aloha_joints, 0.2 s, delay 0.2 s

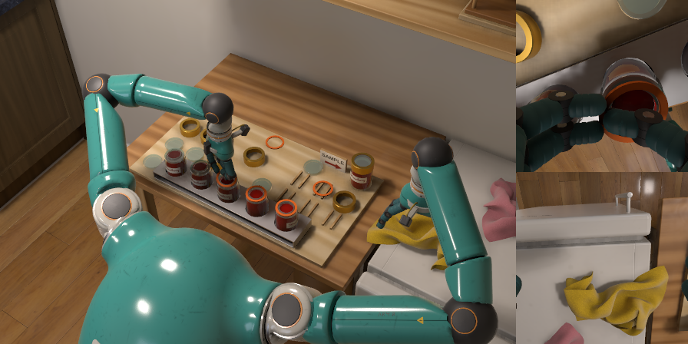R joints 152 103 -86 113 122 -113 -43, 375 -344 236, 0 1 -100, 0 100 1, 126, tips 0 -75 146, 12 74 147, -12 74 147. L joints 128 78 -75 127 -71 95 -37, 401 186 104, 4 8 -100, -42 -90 -9, 0, tips 0 10 129, 12 -5 130, -12 -6 131. Torso joints 364. Base. Camera -513 -597 1383, 55 40 -73, 56 -83 -4
[2.226, 1.361, -1.301, 2.222, -1.234, 1.658, -0.644, 0.00, 0.000, 0.010, 0.129, 0.012, -0.005, 0.130, -0.012, -0.006, 0.131, 2.645, 1.802, -1.495, 1.969, 2.131, -1.974, -0.748, 1.00, 0.000, -0.075, 0.146, 0.012, 0.074, 0.147, -0.012, 0.074, 0.147, 0.364, 0.000, 0.000, 0.000]

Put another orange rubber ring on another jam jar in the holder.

[2.217, 1.357, -1.303, 2.225, -1.245, 1.652, -0.640, 0.00, 0.000, 0.008, 0.128, 0.012, -0.005, 0.130, -0.012, -0.003, 0.130, 2.645, 1.802, -1.495, 1.969, 2.132, -1.974, -0.748, 1.00, 0.000, -0.075, 0.146, 0.012, 0.074, 0.147, -0.012, 0.074, 0.147, 0.364, 0.000, 0.000, 0.000]
